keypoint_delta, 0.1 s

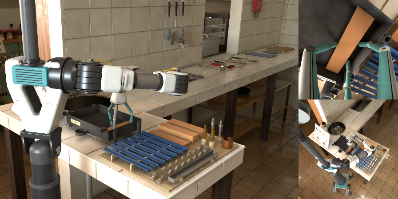R -143 693 1636, -1 100 1, 74 1 -67, 81, tips 0 -47 200, 40 24 199, -40 23 200. Base. Camera 743, 1 31 95, 100 -2 0

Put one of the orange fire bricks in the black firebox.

R503458501508501500493500497t500501500i500500500m500500500 B500500500
